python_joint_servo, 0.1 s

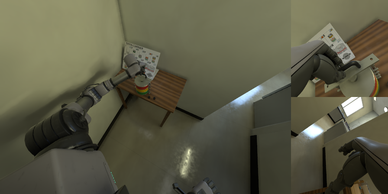R joints -29 13 132 160 54 -170, 362 -266 156, 25 -40 -88, 96 2 27, 96, tips 15 -12 123, 26 105 124, 5 106 125, -16 106 122, -40 102 103. L joints 8 48 99 29 -73 36, 507 560 265, 0 -1 -100, -88 -47 0, 8, tips 15 -35 124, 21 -57 126, 5 -58 126, -12 -43 56, -28 -39 51. Torso joints 587. Base. Head 55 60. Camera 198 55 883, 28 41 -87, 82 -57 0
right.servo_j([-0.499, 0.219, 2.301, 2.784, 0.934, -2.968])
right.gripper.move(0.096)
right.move_thumb(0.015, -0.012, 0.123)
right.move_index(0.026, 0.105, 0.124)
right.move_middle(0.005, 0.106, 0.125)
right.move_ring(-0.016, 0.106, 0.122)
right.move_little(-0.040, 0.102, 0.103)
left.servo_j([0.134, 0.839, 1.725, 0.499, -1.274, 0.624])
left.gripper.move(0.008)
left.move_thumb(0.015, -0.035, 0.124)
left.move_index(0.021, -0.057, 0.126)
left.move_middle(0.005, -0.058, 0.126)
left.move_ring(-0.012, -0.043, 0.056)
left.move_little(-0.028, -0.039, 0.051)
torso.move(0.587)
base.move(0.000, 0.000, 0.000)
head.move(0.967, 1.049)

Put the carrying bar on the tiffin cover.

right.servo_j([-0.499, 0.215, 2.300, 2.782, 0.933, -2.971])
left.servo_j([0.127, 0.823, 1.690, 0.482, -1.233, 0.608])
left.gripper.move(0.000)
left.move_thumb(0.016, -0.044, 0.121)
left.move_index(0.020, -0.051, 0.124)
left.move_middle(0.005, -0.054, 0.124)
left.move_little(-0.027, -0.039, 0.051)
